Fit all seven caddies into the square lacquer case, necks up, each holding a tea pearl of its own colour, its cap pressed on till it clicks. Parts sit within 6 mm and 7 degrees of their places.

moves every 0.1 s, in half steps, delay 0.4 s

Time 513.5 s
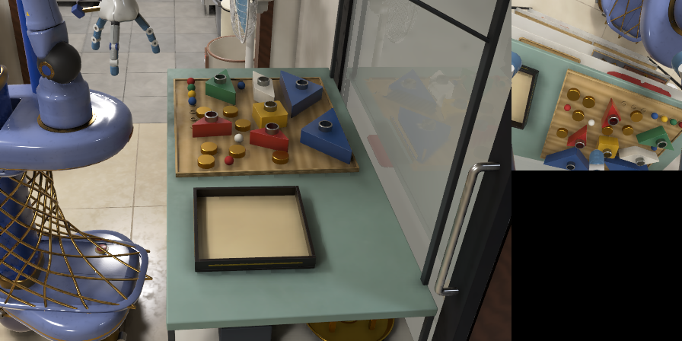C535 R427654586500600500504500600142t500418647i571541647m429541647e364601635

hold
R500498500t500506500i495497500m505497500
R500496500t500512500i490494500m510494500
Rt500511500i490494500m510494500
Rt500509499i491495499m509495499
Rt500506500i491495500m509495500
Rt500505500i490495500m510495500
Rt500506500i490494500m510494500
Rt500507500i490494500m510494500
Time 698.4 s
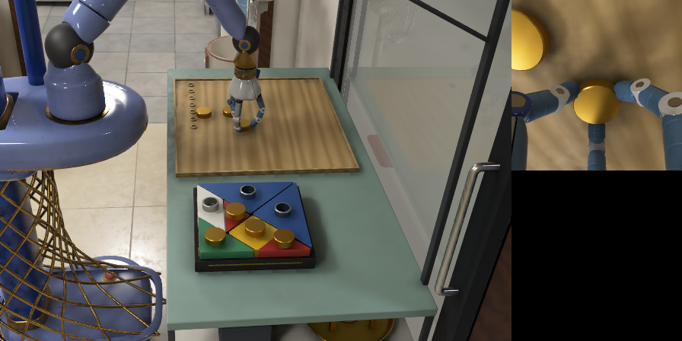C535 R499727636500600500564500423038t500473646i523514646m475514646e446603638

R523466404
R524472395
R524476395e518494452
R523480393e520500453
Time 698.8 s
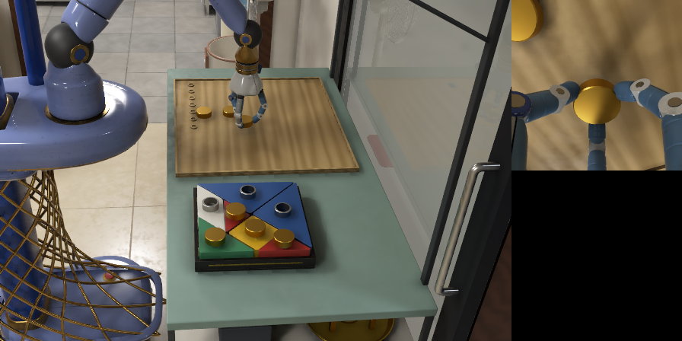C535 R501719629500600500564500423038t500474646i523514646m476514646e445599635

R523482391500500500500e522504453
R525484391t500522490m527483484
R523486393
R525486392
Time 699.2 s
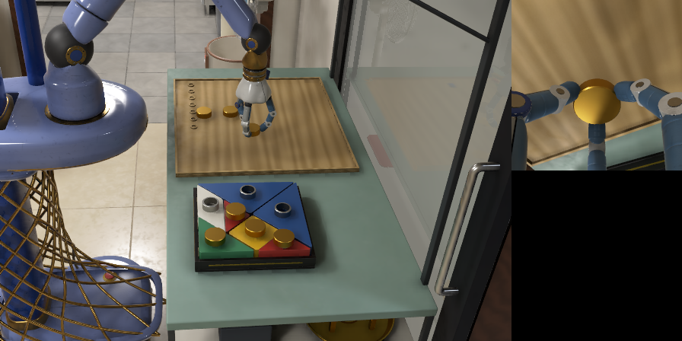C535 R506714607500600500564500423038t500474646i523514646m476514646e448596624

R525488391
R523488391
R523488391
R523490391
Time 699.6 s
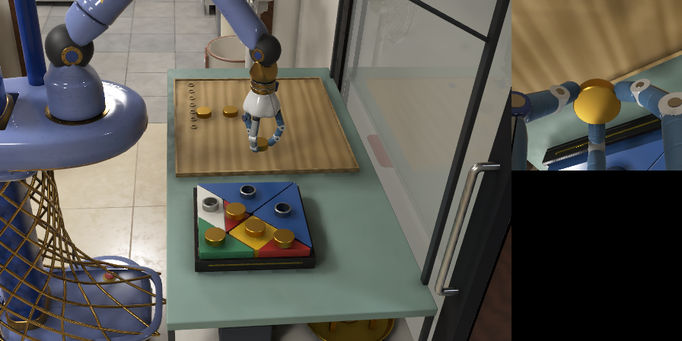C535 R511711585500600501564501423038t500474646i523514646m475514646e453598613

R525492392
R525492392
R523492393
R520492403
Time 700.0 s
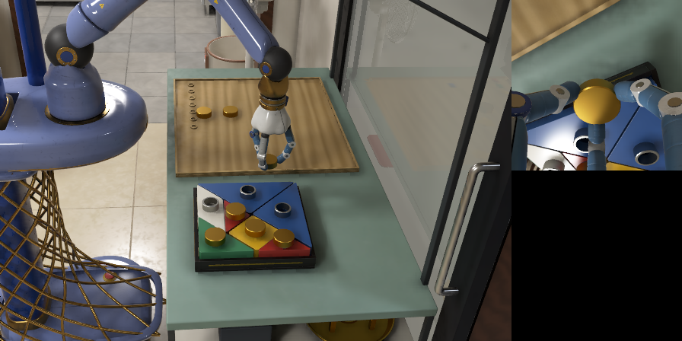C535 R516708562500600501564501423038t500474646i523514646m475514646e458602601

R516494417
R512496441
R507498464
R503498484
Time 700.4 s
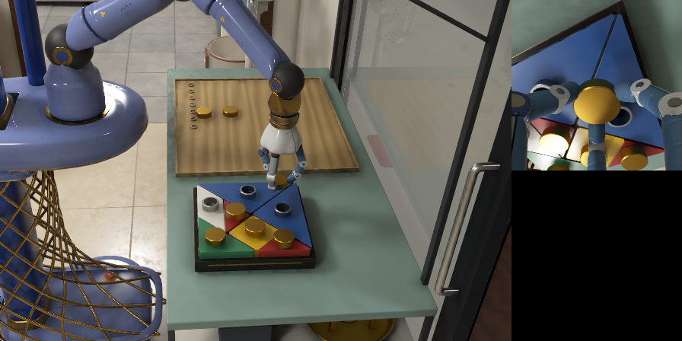C535 R521706540499600501564501423038t500474646i523514646m475514646e463609588

R501500496
hold
hold
R501506502
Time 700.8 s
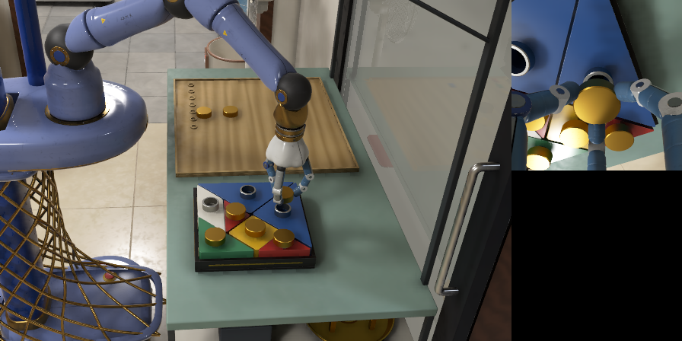C535 R523706529500600501564501423038t500474646i523514646m475514646e465615579

R503516503
R503526503
R501532502e512518504
R498532501
R500528500
